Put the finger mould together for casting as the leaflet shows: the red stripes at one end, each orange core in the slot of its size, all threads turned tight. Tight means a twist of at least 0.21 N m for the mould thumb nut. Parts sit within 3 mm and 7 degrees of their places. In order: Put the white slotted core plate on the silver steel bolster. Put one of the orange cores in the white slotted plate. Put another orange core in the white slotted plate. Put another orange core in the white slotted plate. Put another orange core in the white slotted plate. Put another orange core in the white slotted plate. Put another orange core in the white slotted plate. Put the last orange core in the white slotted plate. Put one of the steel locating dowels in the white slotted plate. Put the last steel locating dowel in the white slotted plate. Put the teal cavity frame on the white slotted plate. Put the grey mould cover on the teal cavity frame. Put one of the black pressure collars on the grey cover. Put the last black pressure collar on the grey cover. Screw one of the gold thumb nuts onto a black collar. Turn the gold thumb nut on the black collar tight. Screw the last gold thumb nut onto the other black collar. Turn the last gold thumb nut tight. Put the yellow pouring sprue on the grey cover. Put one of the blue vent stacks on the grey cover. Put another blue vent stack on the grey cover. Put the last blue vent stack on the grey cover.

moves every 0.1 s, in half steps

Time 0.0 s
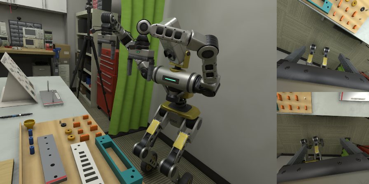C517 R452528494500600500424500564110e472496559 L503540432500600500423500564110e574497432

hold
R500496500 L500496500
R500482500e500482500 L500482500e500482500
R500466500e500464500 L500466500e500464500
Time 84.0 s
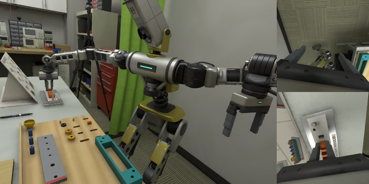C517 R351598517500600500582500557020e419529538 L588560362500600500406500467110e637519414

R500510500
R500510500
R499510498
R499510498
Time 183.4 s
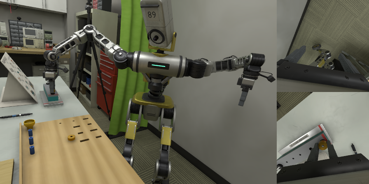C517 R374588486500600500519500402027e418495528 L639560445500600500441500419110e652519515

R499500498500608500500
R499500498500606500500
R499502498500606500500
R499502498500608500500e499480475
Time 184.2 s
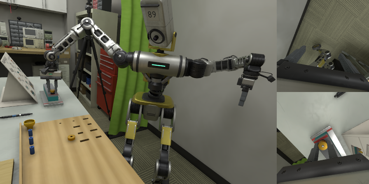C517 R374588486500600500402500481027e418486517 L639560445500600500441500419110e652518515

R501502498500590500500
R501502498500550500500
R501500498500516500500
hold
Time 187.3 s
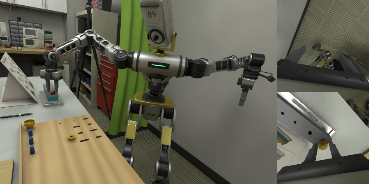C517 R374588485500600500600500505038e418502533 L639560445500600500441500419110e652518515

R502500499500390500500
R500500500500388500500
R500500500500388500500
R500500500500388500500e501518510
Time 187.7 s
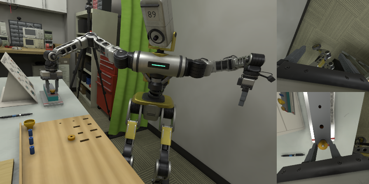C517 R374588485500600500572500569038e418505535 L639560445500600500441500419110e652518515

R500500500500388500500
R500500500500388500500
R500500500500388500500
R500502500500388500500e500518508
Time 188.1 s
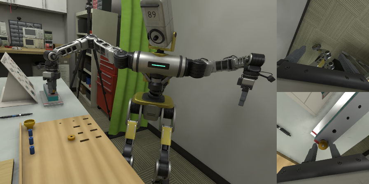C517 R374588485500600500488501599038e418508537 L639560445500600500441500419110e652519515

R500502500500394500500
R500500500500418500500
R500498500500448500500
R500500500500476500500
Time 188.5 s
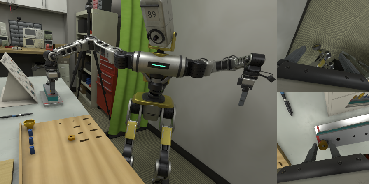C517 R374588485500600500440501580038e418511538 L639560445500600500441500419110e652519515

hold
hold
R499500498500500500479
hold
hold
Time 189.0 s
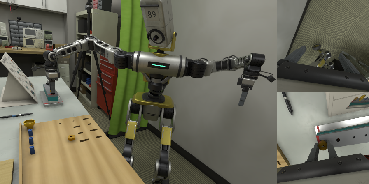C517 R374588485500600500439500579027e418511538 L639560445500600500441500419110e652519515

hold
R502500499500510500500
R502500499500548500500
R502500499500586500500e499494496
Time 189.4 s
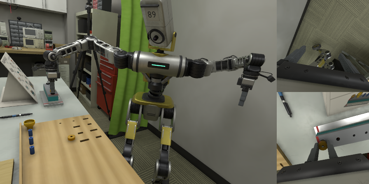C517 R374588485500600500451500587027e418510537 L639560445500600500441500419110e652519515

R502500499500604500500
R501500498500608500500
R501500498500608500500
R501500498500608500500e501490496
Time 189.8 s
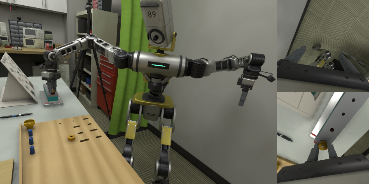C517 R374588486500600500525500597027e418507536 L639560445500600500441500419110e652518515

R501500498500608500500
R501500498500608500500
R501500498500608500500
R501500498500608500500e500486494
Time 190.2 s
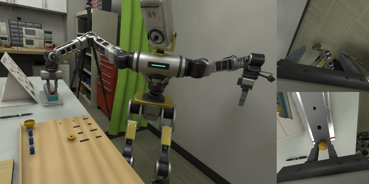C517 R374588486500600500586500551027e418504535 L639560445500600500441500419110e652519515

R501500498500608500500
R501500498500608500500
R501500498500608500500
R501500498500608500500e499486490
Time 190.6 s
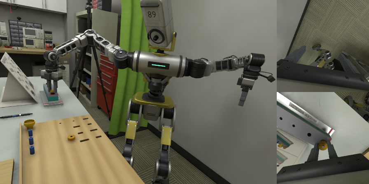C517 R374588486500600500597500475027e418501533 L639560445500600500441500419110e652518515

R501500498500608500500
R499500498500608500500
R499500498500608500500
R499500498500610500500
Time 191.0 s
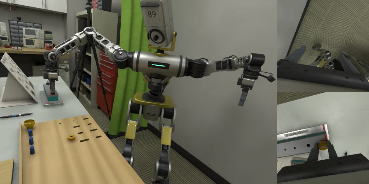C517 R374588486500600500559500419027e418497530 L639560445500600500441500419110e652518515

R499500498500610500500e501482483
R499500498500608500500
R499500498500606500500
R499500498500606500500
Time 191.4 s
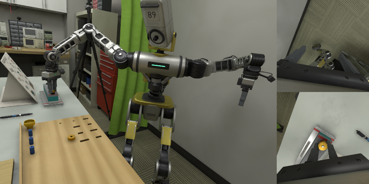C517 R374588486500600500474500403027e418493525 L639560445500600500441500419110e652519515

R499500498500608500500e500480477
R499500498500608500500
R499500498500606500500
R500500500500606500500
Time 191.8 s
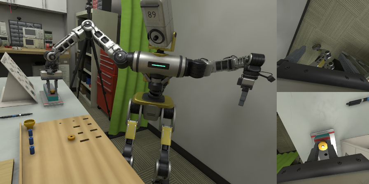C517 R374588485500600500414500450027e418488520 L639560445500600500441500419110e652519515

R500500500500608500500e502480470
R500500500500598500500
R500500500500558500500
R502500499500520500500
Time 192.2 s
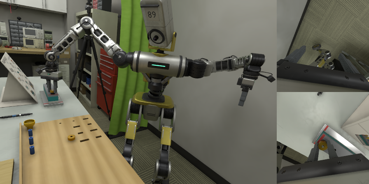C517 R374588485500600500401500512027e418485514 L639560445500600500441500419110e652519515

hold
hold
R502500499500500500511
hold
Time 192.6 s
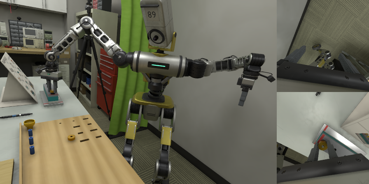C517 R374588485500600500401500514036e419484514 L639560445500600500441500419110e652519515

R500500500
hold
R498500501500488500500
R500500500500450500500
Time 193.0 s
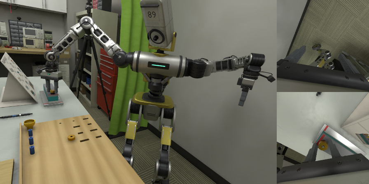C517 R374588485500600500401500510038e418485514 L639560445500600500441500419110e652519515

R500500500500410500500e499520532
R500500500500392500500
R500500500500388500500
R501500502501388502500
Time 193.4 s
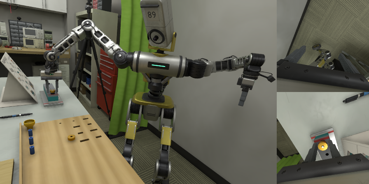C517 R374588485500600500419500442038e418489521 L639560445500600500441500419110e652519515

R500500500501388502500e499524532
R500500500502390499500
R500500500500390500500
R500502500500388500500
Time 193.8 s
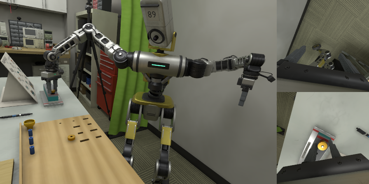C517 R374588485500600500487500401038e418494526 L639560445500600500441500419110e652518515

R500500500500388500500
R500500500500388500500e500526521
R500500500500388500500
R500500500500388500500
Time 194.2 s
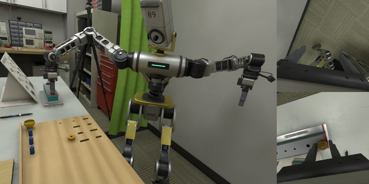C517 R374588485500600500564500423038e418498531 L639560445500600500441500419110e652519515

R500500500500388500500
R500500500500388500500
R500500500500390500500e500522515
R500500500500390500500
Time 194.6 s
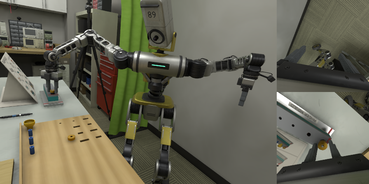C517 R374588485500600500600500494038e418502533 L639560445500600500441500419110e652519515

R500500500500388500500
R500500500500388500500
R500500500500388500500e499520511
R500500500500388500500
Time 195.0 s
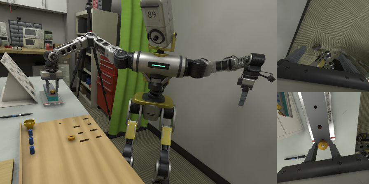C517 R374588485500600499572501569038e418506536 L639560445500600500441500419110e652519515

R500500500500388500500
R500500500500388500500
R500500500500388500500e500516506
R500500500500388500500
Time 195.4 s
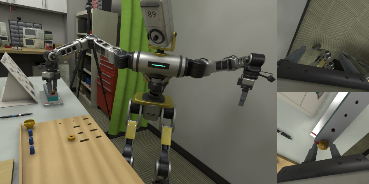C517 R374588485500600499498501600038e418509537 L639560445500600500441500419110e652518515

R500500500500394500500
R500500500502420499500
R500500500502448499500e499510502
R500500500500474500500
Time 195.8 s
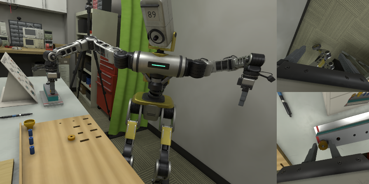C517 R374588485501600500442500581038e418511538 L639560445500600500441500419110e652518515

hold
hold
R500500500500502500479
hold
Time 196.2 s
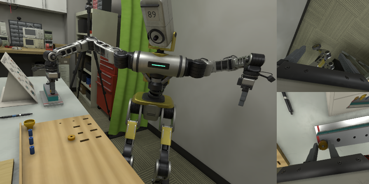C517 R374588486501600500439500579027e418511538 L639560445500600500441500419110e652518515

R501500498500500500500
hold
R501500498500510500500
R501500498500548500500
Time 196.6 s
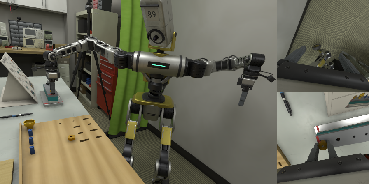C517 R374588486501600500445500583027e418511538 L639560445500600500441500419110e652518515

R501500498500586500500
R501500498500604500500
R501500498500608500500e501490498
R501500498500608500500
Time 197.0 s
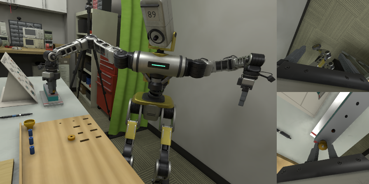C517 R374588486500600500516500599027e418509537 L639560445500600500441500419110e652518515

R501500498500608500500
R501500498500608500500
R501500498500608500500e500488494
R501500498500608500500
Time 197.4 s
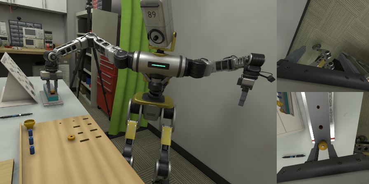C517 R374588486500600500581500559027e418506536 L639560445500600500441500419110e652519515

R501500498500608500500
R501500498500608500500e500486492
R501500498500608500500
R501500498500608500500
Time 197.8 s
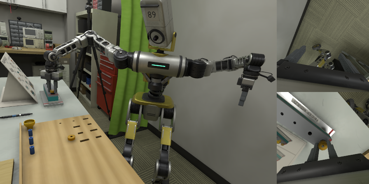C517 R374588486500600500599500485027e418503534 L639560445500600500441500419110e652519515

R501500498500608500500
R499500498500610500500e499484488
R499500498500610500500
R499500498500608500500
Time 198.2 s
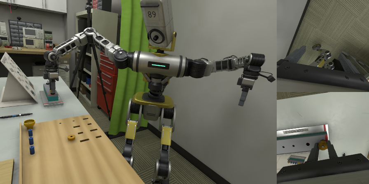C517 R374588486500600500558500419027e418499531 L639560445500600500441500419110e652518515

R499500498500606500500
R499500498500606500500e499484484
R499500498500608500500
R499500498500608500500
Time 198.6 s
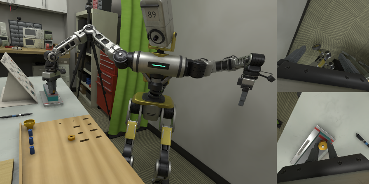C517 R374589486500600500484500401027e418495527 L639560445500600500441500419110e652519515

R499500498500608500500
R499500498500606500500e500480477
R499500498500606500500
R499500498500606500500
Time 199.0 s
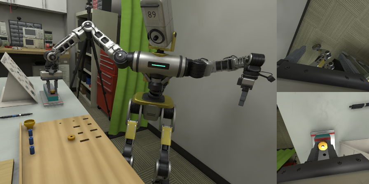C517 R374589486500600500419500441027e418490522 L639560445500600500441500419110e652519515

R501500498500608500500e500480473
R501500498500608500500
R501500498500596500500
R501500498500558500500
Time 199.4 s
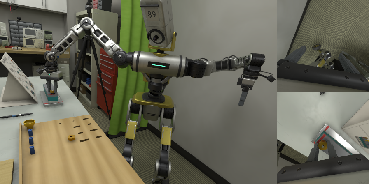C517 R374589486500600501400500509027e418486516 L639560445500600500441500419110e652518515

hold
R501500498500504500500
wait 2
R500500500500500500500
hold
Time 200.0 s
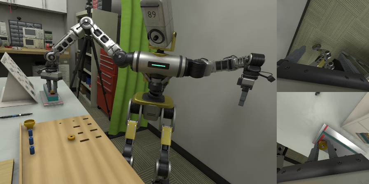C517 R374589486500600500401500514027e418485515 L639560445500600500441500419110e652518515

hold
hold
R500500500500500500500
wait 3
R500500500500500500511
hold
hold
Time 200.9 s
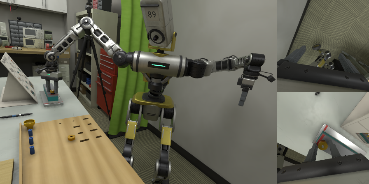C517 R374589485500600500401500514038e418485515 L639560445500600500441500419110e652518515

hold
R500500500500498500500
R500500500500464500500
R502500499500420500500
R502502499500396500500
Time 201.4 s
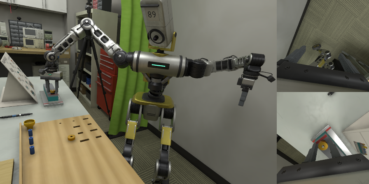C517 R374589485500600500403500477038e418486517 L639560445500600500441500419110e652518515

R500500500500390500500
R498500501500388500500e497528534
R500500500500388500500
R500500500500388500500
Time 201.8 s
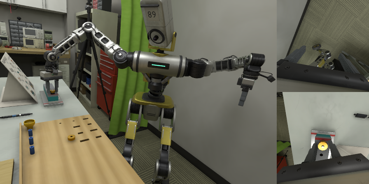C517 R374589485500600500451500413038e418491524 L639560445500600500441500419110e652518515

R500500500500388500500
R500500500500388500500
R500500500500388500500e498526523
R500500500500388500500
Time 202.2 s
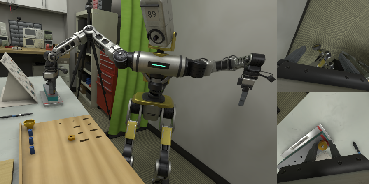C517 R374589485500600500530500405038e418496529 L639560445500600500441500419110e652518515

R498500501500388500500
R500502500500388500500
R500500500500388500500e501522516
R500500500500388500500
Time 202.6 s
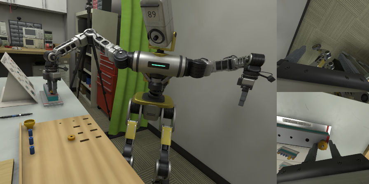C517 R374589485500600500591500457038e418500532 L639560445500600500441500419110e652518515

R500500500500390500500
R500500500500390500500
R502500499500388500500e499522513
R500500500500388500500
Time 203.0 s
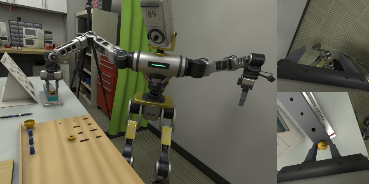C517 R374589485500600500593500537038e418504535 L639560445500600500441500419110e652518515

R499500498500388500500
R500500500500388500500
R500500500500388500500e500518508
R501500502500388500500
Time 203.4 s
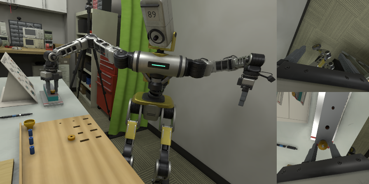C517 R374589485500600499536501593038e418507536 L639560445500600500441500419110e652518515

R500500500500388500500
R500500500500388500500
R500500500500388500500e500516506
R500500500500408500500
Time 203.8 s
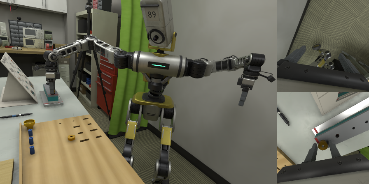C517 R374589485500600499458501591038e418510538 L639560445500600500441500419110e652519515

R500500500500436500500
R500500500500466500500
R500500500502486499500
hold
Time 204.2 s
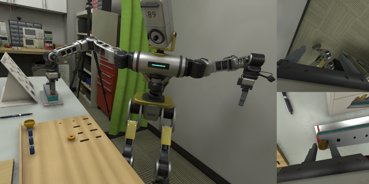C517 R374589485501600500438500579038e418511538 L639560445500600500441500419110e652519515

hold
R500500500
hold
R500500500500502500479
hold
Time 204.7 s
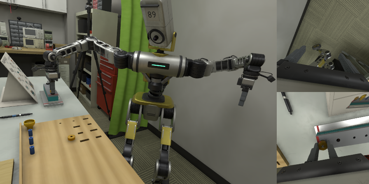C517 R374589486501600500439500579027e418511538 L639560445500600500441500419110e652519515

R501500498498500501500
hold
R502500499500512500500
R502500499500552500500
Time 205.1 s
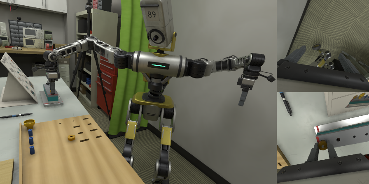C517 R374589485500600500441500581027e418511538 L639560445500600500441500419110e652519515

R502500499500588500500e499496498
R502500499500604500500
R501500498500608500500
R501500498500608500500
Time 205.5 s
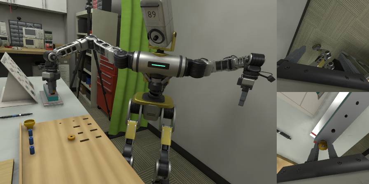C517 R374589486500600500517500599027e418509537 L639560445500600500441500419110e652518515

R501500498500608500500
R501500498500608500500e501490496
R501500498500608500500
R501500498500608500500
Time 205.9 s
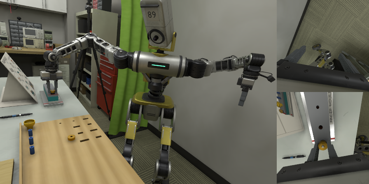C517 R374589486500600500582500558027e418506536 L639560445500600500441500419110e652519515

R501500498500608500500
R501500498500606500500e500488494
R501500498500606500500
R501500498500608500500
